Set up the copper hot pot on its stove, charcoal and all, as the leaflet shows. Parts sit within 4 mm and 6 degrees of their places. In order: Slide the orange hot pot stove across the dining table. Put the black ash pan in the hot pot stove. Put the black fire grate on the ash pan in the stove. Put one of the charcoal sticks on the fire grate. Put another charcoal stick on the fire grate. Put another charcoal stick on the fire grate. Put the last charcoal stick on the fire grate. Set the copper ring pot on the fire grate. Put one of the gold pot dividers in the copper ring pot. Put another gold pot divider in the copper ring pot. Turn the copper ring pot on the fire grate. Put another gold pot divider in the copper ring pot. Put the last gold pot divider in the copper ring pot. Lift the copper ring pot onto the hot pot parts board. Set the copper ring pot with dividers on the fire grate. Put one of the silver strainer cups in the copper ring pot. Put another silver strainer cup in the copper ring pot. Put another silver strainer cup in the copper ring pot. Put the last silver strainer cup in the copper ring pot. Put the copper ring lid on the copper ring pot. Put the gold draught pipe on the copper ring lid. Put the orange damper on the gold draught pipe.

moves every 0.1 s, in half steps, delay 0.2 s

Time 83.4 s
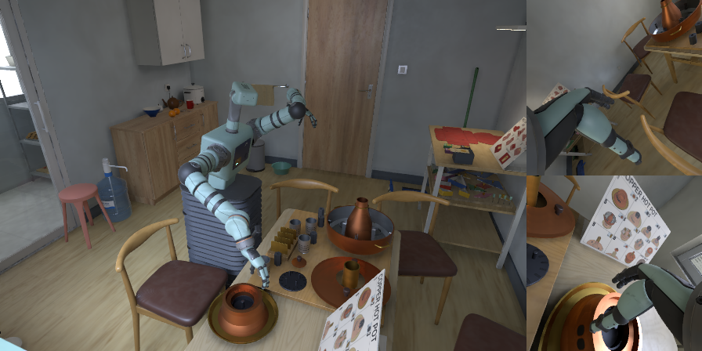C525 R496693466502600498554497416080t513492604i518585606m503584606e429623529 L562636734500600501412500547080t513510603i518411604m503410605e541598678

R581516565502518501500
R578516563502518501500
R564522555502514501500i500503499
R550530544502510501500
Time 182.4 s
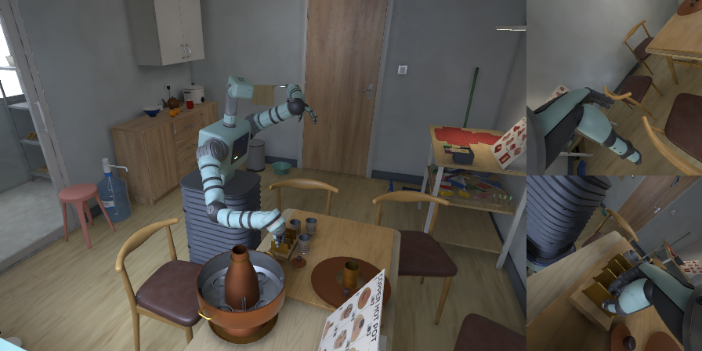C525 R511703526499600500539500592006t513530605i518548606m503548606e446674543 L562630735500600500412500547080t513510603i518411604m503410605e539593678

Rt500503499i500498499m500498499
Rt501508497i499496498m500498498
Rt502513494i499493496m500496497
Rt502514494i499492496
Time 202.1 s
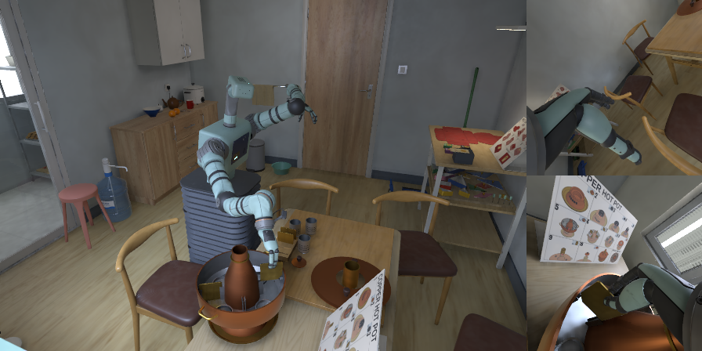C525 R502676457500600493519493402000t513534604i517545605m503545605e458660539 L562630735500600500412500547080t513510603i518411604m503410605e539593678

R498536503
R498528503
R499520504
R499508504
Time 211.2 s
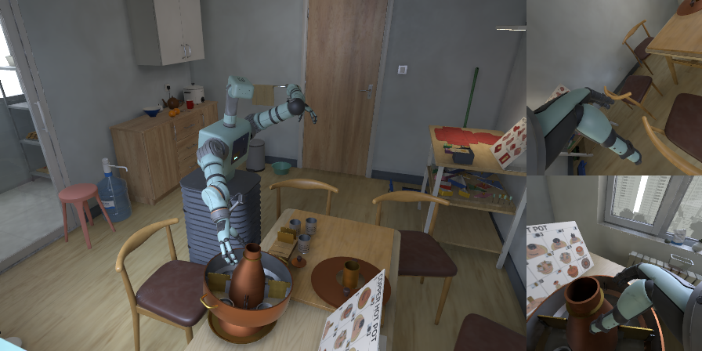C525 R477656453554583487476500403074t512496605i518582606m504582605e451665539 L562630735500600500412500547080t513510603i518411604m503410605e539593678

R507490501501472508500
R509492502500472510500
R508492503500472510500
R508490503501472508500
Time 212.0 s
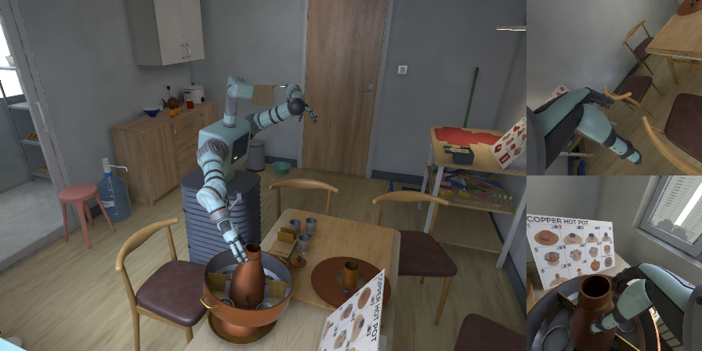C525 R481656453544589507514501401074t512496605i518582606m504582605e449656534 L562629735500600500412500547080t513510603i518411604m503410605e539593678

R521518506
R514516505
R508510503
hold
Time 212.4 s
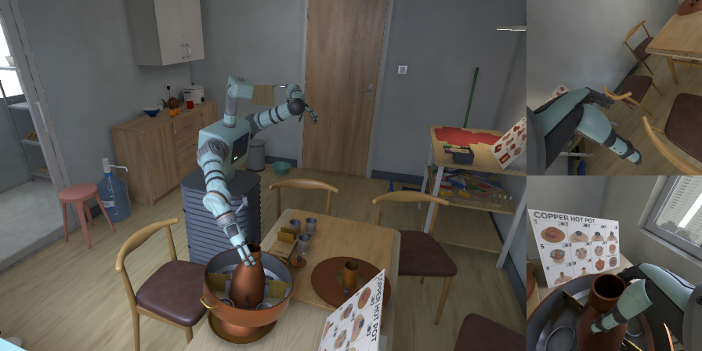C525 R486661453544590507515500401074t512496605i518582606m504582605e450658536 L563630735500600500412500547080t513510603i518411604m503410605e539593678

R499496504
hold
Ri499499500m500498500
Rt500506500i499494500m500493500
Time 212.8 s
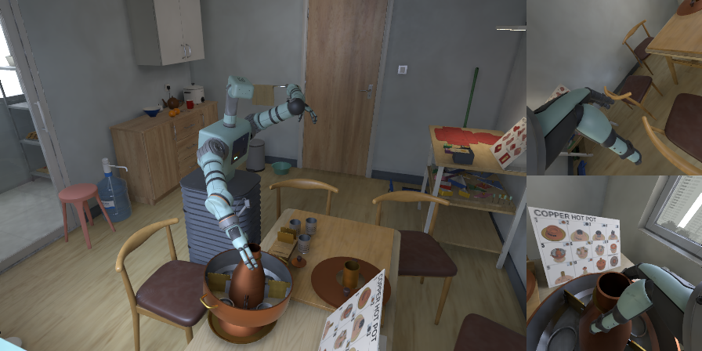C525 R487661453544590507515500401074t512496605i518582606m504582605e451659536 L562629735500600500412500547080t513510603i518411604m503410605e539593678

Rt500511500i500489500m500488500
Rt500510500i500489500m500488501
Rt500509499i500489499m500488500
Rt500509500i500489500m500501500
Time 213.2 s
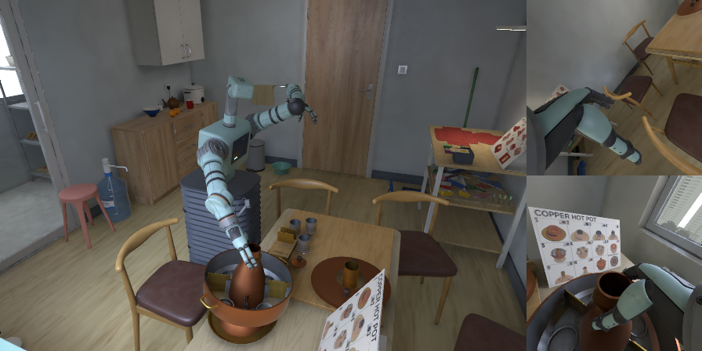C525 R487661453544590507515500401055t513505605i518572606m504573605e451659536 L562629735500600500412500547080t513510603i518411604m503410605e539593678

Rt500501500i500497500m500499499
Rt501518498i500490499m500493498
Rt503534493i499480496m500486497
Rt504542487i499473493m500483496
hold
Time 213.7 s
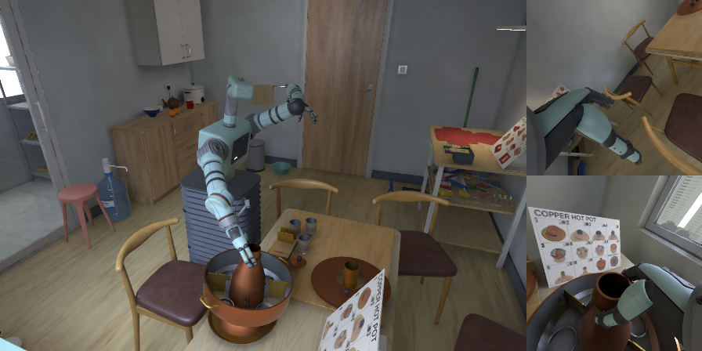C525 R487661453544590507515500401048t513509604i517567605m504571605e451659536 L562629735500600500412500547080t513510603i518411604m503410605e539593678

Rt504542486i500471492m500481496
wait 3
R498494503
R498490503
R498488503
R496486502500500497500
R493484502
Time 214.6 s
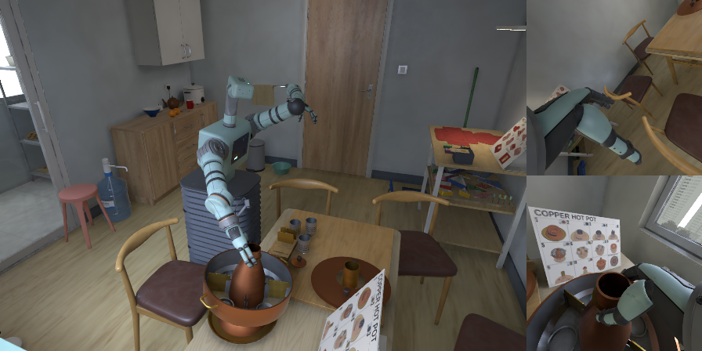C525 R487661453544590507515501401047t513509605i518567605m504571605e451659536 L563629734500600500412500547080t513510603i518411604m503410605e539593678

R492482504500500497500
R489480504499500494500
R486478505499500494500
R484478505499500494500
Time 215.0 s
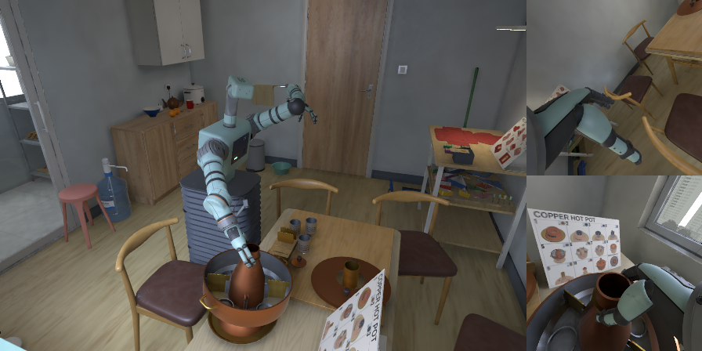C525 R485661453547588508515501401047t512509604i518567605m504571605e450658536 L562629734500600501412500547080t513510603i518411604m503410605e540593678

R484478505499500494500
R484480505499500494500
R480474502499500492500
R480476502499500492500t507542486
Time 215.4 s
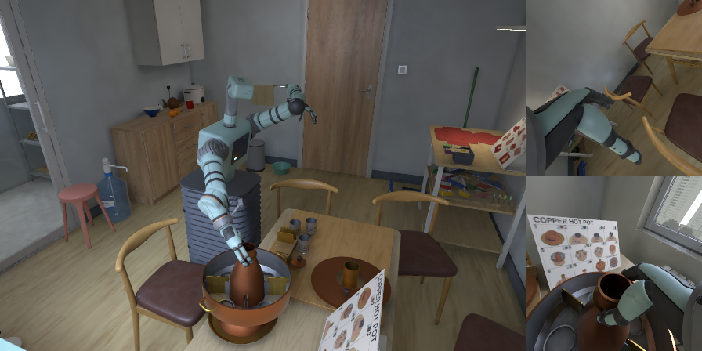C525 R483659452550586508515501401047t511509604i518567605m504571605e449658535 L563629734500600500412500547080t513510603i518411604m503410605e540593678

R482480504499500494500
R482484504501500496500
R484484505501500496500
R488484506500500497500
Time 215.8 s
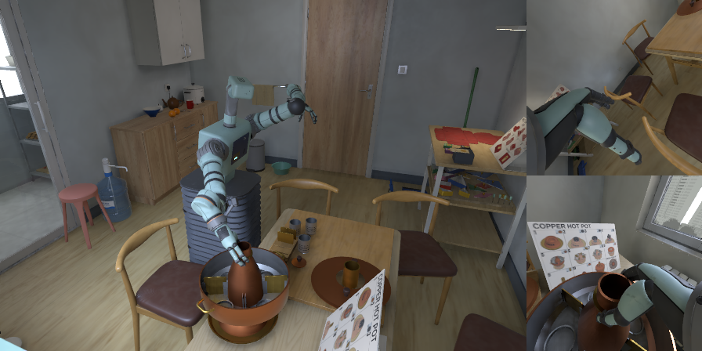C525 R480658452554583509515501401047t511509604i518567605m504571605e447658535 L562629734500600500412500547080t513510603i518411604m503410605e540593679

R491484505500500497500t508542486
R491484505
R492484507498500499500
hold
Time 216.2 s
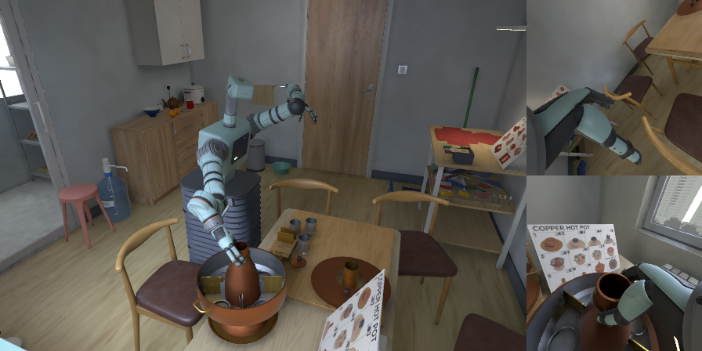C525 R478658451556582509515501401047t511509604i518567605m504571605e446658535 L563629734500600500412500547080t513510603i518411604m503410605e540593679

hold
hold
hold
Rt508543486
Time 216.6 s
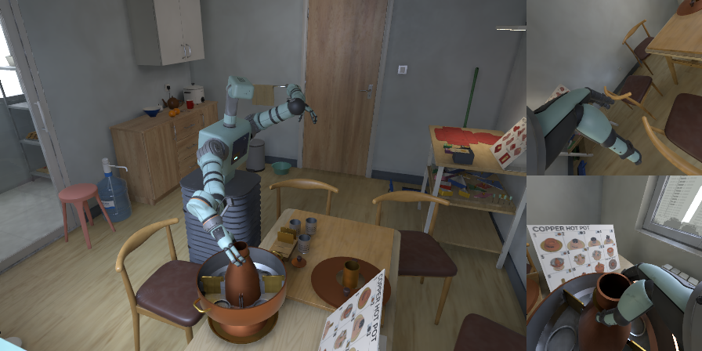C525 R478658452556582509515500401047t512509604i518567605m504571605e446658535 L563629734500600500412500547080t513510603i518411604m503410605e540593678

hold
hold
hold
hold
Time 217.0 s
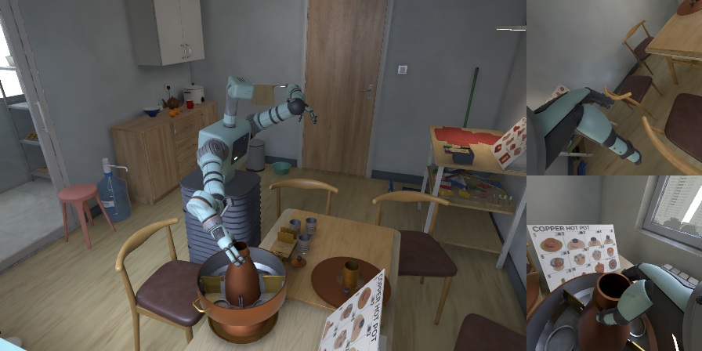C525 R478658452556582509515500401047t513509605i518567605m504571605e446658535 L563629734500600501412500547080t513510603i518411604m503410605e540593678

R495482509
hold
hold
R494490505
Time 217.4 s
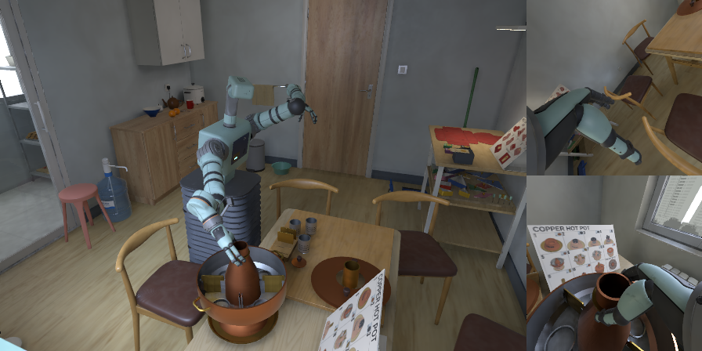C525 R478658452556582509515500401047t513509605i518567605m504570605e446659535 L563629734500600501412500547080t513510603i518411604m503410605e540593678

R489496504
R491500505
R495498506
R498492506500502500500
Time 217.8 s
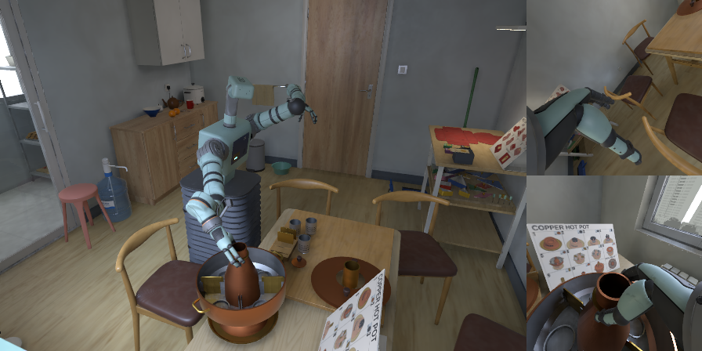C525 R477660452556582509515500401047t513509605i518567605m504570605e446660535 L562629734500600501412500547080t513510603i518411604m503410605e540593678

R497488508500506500500
R497484508498510499500
R497484508498512499500
R494484508500514500500
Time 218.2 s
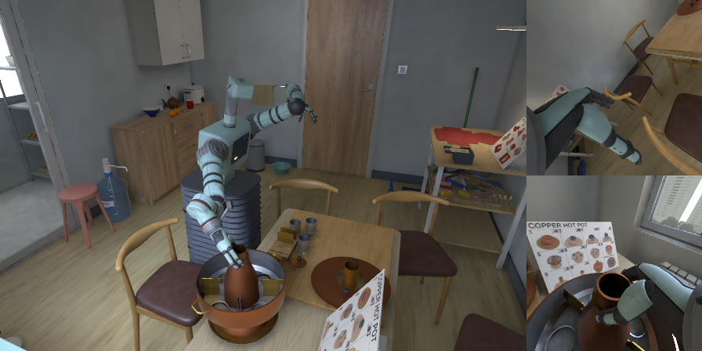C525 R477661452557582507511500401047t513509605i518567605m504570605e446662536 L563629734500600501412500547080t513510603i518411604m503410605e540593679

R494484508500518500500
R497484508500522500500
R498484509500524500500
R497486510500526500500
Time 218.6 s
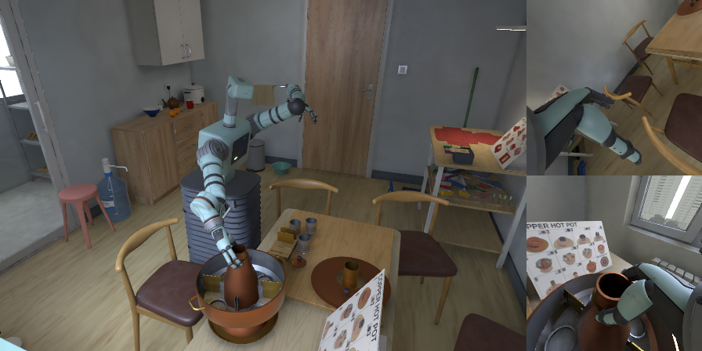C525 R477661452557582498495501400047t513509605i518567605m504571605e448665538 L562629734500600501412500547080t513510603i518411604m503410605e540593678

R495486509498526499500
R495484509498526499500
R495484509500524500500
R498484509500524500500
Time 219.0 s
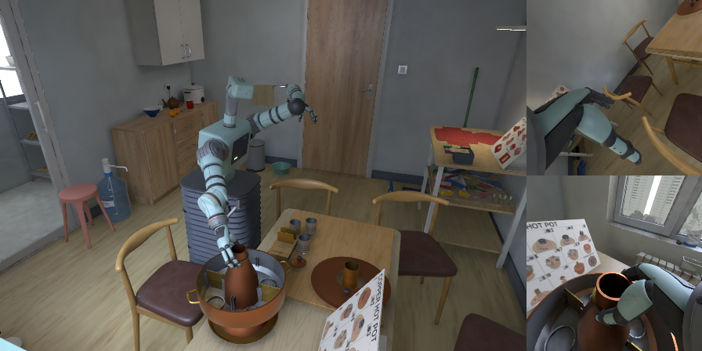C525 R477661452556582486475500403047t513509605i518567605m504570605e450669541 L563629734500600501412500547080t513510603i518411604m503410605e540593678

R498484509500526500500
R498484509500526500500
R497486510500526500500
R497484510499524502500
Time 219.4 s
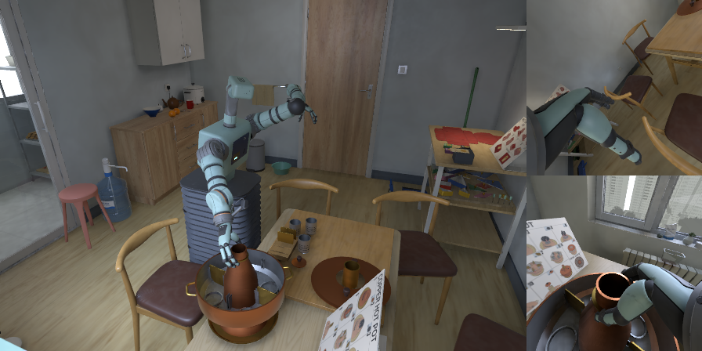C525 R477661452552582476457501410047t513509605i518567605m504570605e453670543 L563629734500600501412500547080t513510603i518411604m503410605e540593678

R498486509499524502500t505543485m500482496
R498484509500526500500
R497484510500526500500
R497486510500524500500
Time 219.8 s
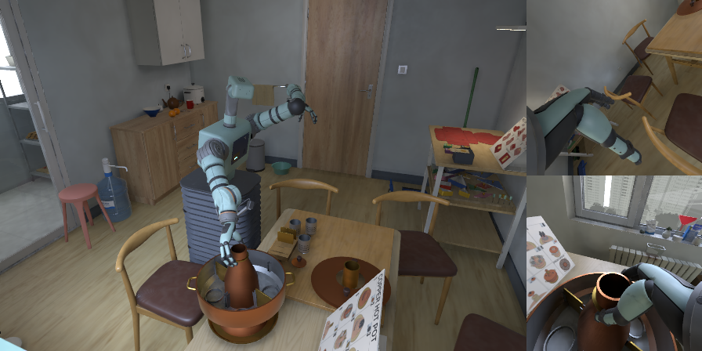C525 R477661452547582467442500419047t512509605i518567605m504571605e457671544 L563629734500600501412500547080t513510603i518411604m503410605e540593678

R498486509500524500500
R498484509499526502500
R500484510497526500500
R500484510498526499500
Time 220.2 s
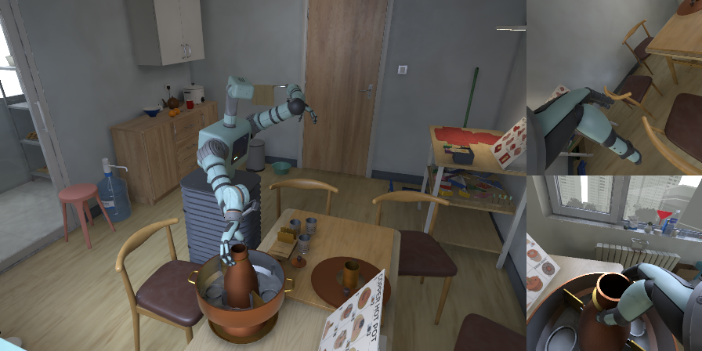C525 R476661452538582458426500433047t512509604i518567605m504571606e461670546 L563629734500600501412500547080t513510603i518411604m503410605e540593678

R500486510500524500500
R498484509500524500500
R498484509500526500500
R500484510499524502500
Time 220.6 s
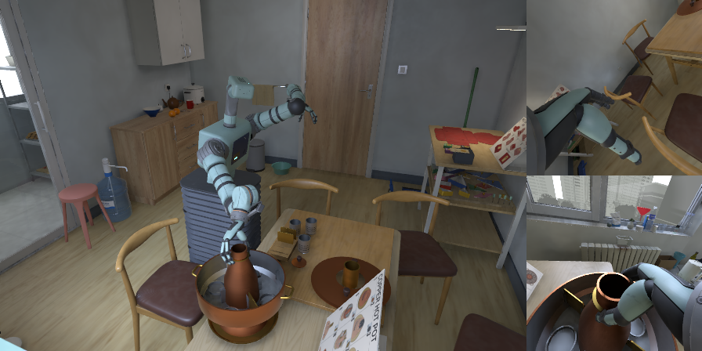C525 R477661452530582451414501449047t512509604i518567605m504571606e466668546 L563629734500600501412500547080t513510603i518411604m503410605e540593678

R500484510499520502500t508542485
R498484509500516500500
R498484509500512500500
R497484510498510499500
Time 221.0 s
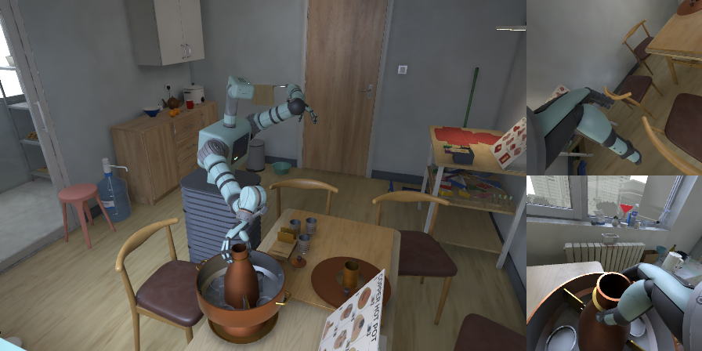C525 R477661453522582447408500462047t513509604i518567605m504571606e469664547 L563629734500600501412500547080t513510603i518411604m503410605e540593678

R498484509498506499500
hold
hold
hold
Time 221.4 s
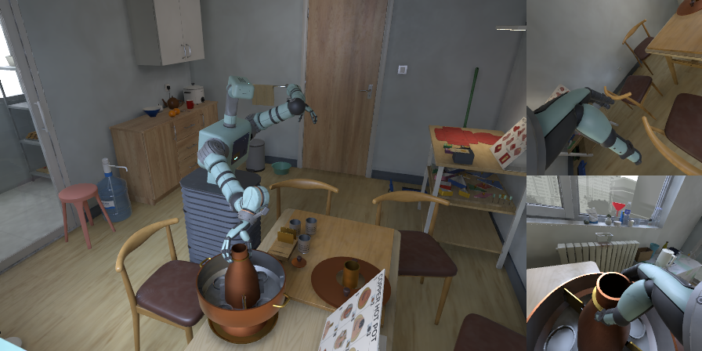C525 R477661453520582446406500465047t513509604i518567605m504571606e470663547 L563629734500600501412500547080t513510603i518411604m503410605e540593678

R498492506502500501500
R500498503503500502500
R500496503
R499492507
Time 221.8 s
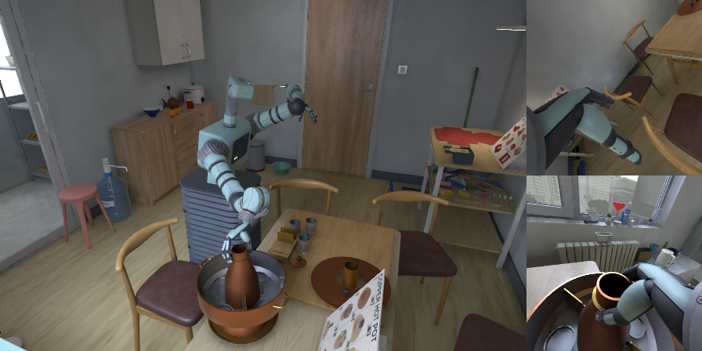C525 R477662452519583447406500465047t514509604i518567605m504571606e470663546 L562629734500600500412500547080t513510603i518411604m503410605e540593678

R498492506500500500500
hold
R498486506
hold
hold
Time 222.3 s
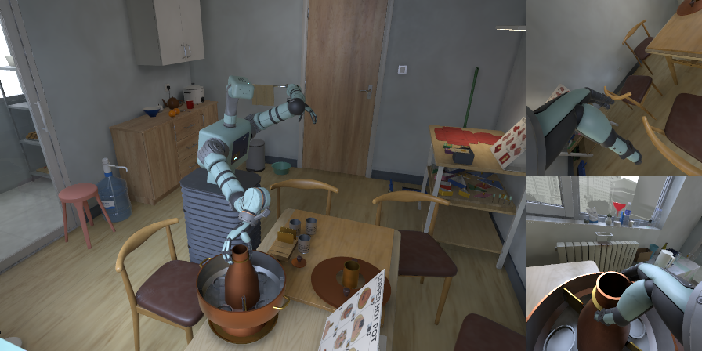C525 R477662452519583448406499465047t514509604i518567605m504571606e470663546 L563630734500600500412500547080t513510603i518411604m503410605e540593678

hold
R497484508
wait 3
Rt504541487i499473492
R498494506t502521497i499486498m500491499
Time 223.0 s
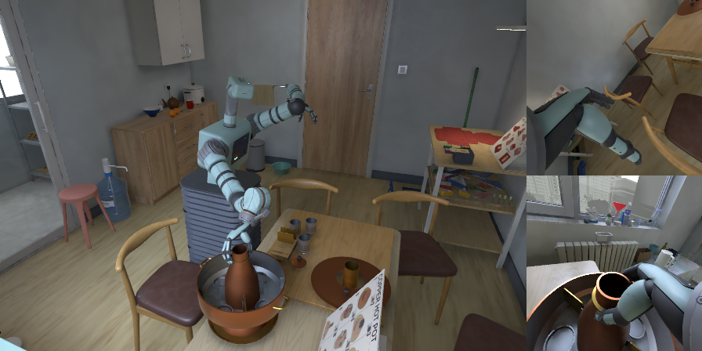C525 R477662452519583448406499465047t514509604i518567605m504570606e470663546 L563629734500600501412500547080t513510603i518411604m503410605e540593678

Rt501500500i500500501m500500501
Rt500499500i500501500m500501500
Rt500499500i500501500m500502500
Rt500499500i500501500
Rt500498500i500502500m500503500
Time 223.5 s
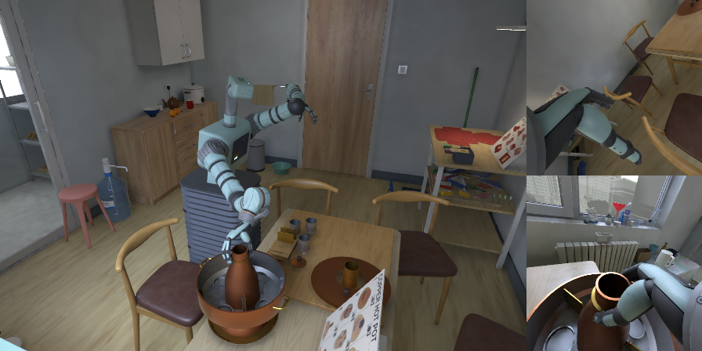C525 R477662452519583447406499465054t514505604i518570606m504573606e470663546 L562630735500600500412500547080t513510603i518411604m503410605e539593678

Rt500492499i500508499m500508499
Rt500489500i500515499m500513500
Rt499492500i500511499m500510499
Ri500505500m499504499
Rm499498499
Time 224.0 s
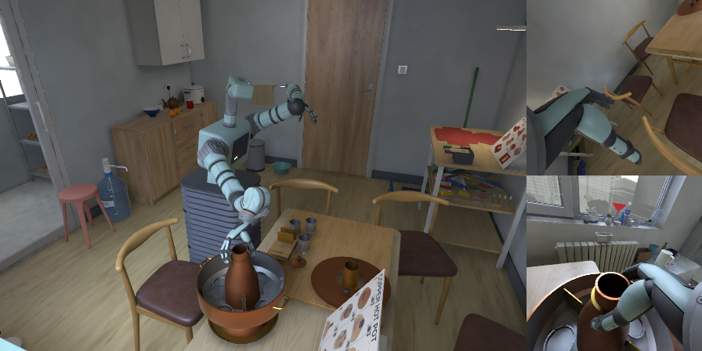C525 R477662453519583447406499465076t513495604i518583605m504585605e470663546 L562630735500600500412500547080t513510603i518411604m503410605e539593678

hold
R497494510503500502500t500501500i500499500
R493492522509500505500
R487486536516498505500
R483480545521498509500
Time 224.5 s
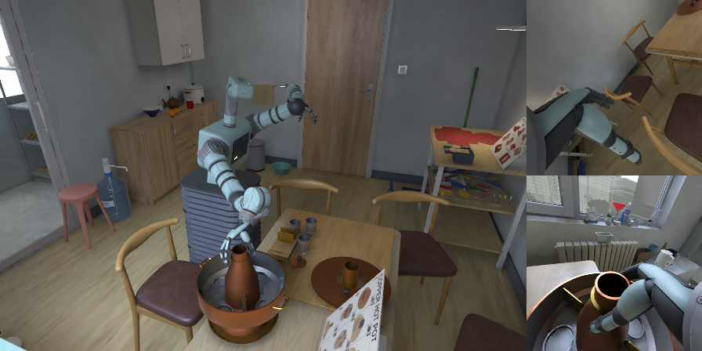C525 R476662455517585450406499465074t513496604i518582605m503582605e471663547 L562630735500600500412500547080t513510603i518411604m503410605e539593678

R478480544523498510500
R473484535524498508500
R463494522525498510500
R451502510525496510500
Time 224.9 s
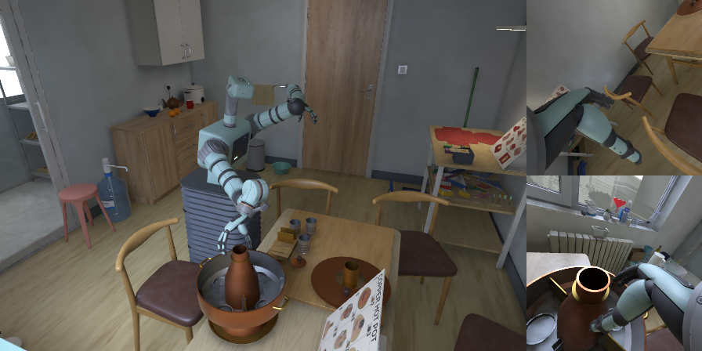C525 R472659464513593465407499463074t513496604i518582605m503582605e475661548 L563630735500600500412500547080t513510603i518411604m503410605e539593678

R447508500525496510500
R449514491525498510500
R453516482524498511500
R458518473523498510500
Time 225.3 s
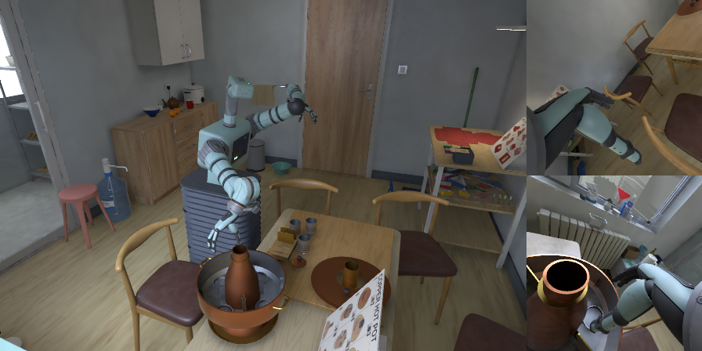C525 R462661464507598482408500461074t513496604i518582605m503582605e471657544 L562630735500600500412500547080t513510603i518411604m503410605e539593678

R465516473518498506500
R473512479512498504500
R483506489506498502500
R491500498502498501500
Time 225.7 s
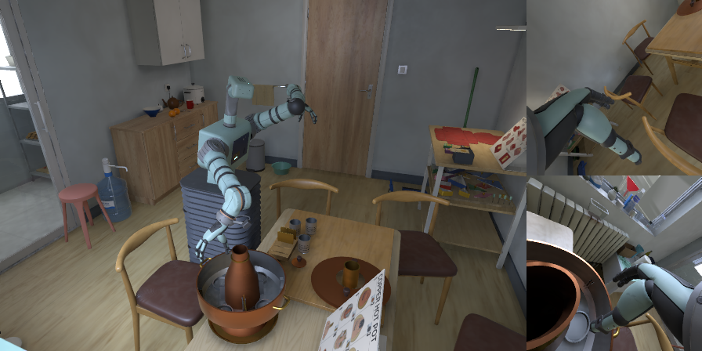C525 R453666458501600499409500459074t513496604i518582605m503582605e464650538 L562629734500600500412500547080t513510603i518411604m503410605e539593678

hold
R500494503
Rt500501500i500499500m500499500
R500484503t500507500i500493500m500493500
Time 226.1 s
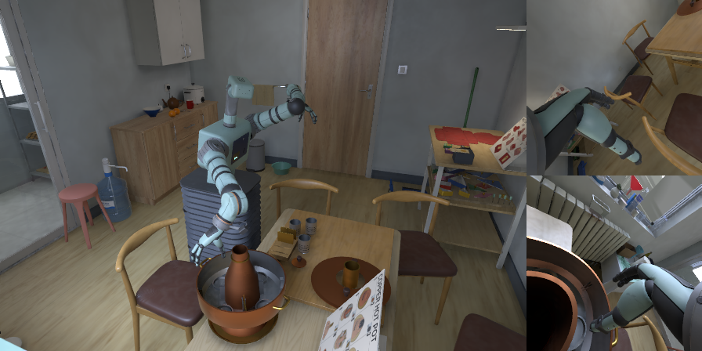C525 R452667458500600500409500459074t513496604i518582605m503582605e463649537 L562630735500600500412500547080t513510603i518411604m503410605e539593678

R499464504t500513500i500488500m500488500
R503452510t500513500i500488500m500487500
R509450517500498500500t500512500i500488500m500488500
R524468534500492500500t500512500i500488500m500488500e525512514
